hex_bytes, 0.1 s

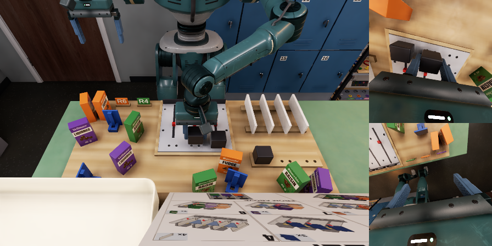R -259 332 626, 0 100 0, -100 0 0, 110. L 27 522 395, 0 100 0, -100 0 1, 46. Base. Camera 1447, -1 76 65, 100 1 0

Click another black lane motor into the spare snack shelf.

80080080080080080000080080482F800800800AAB800800800
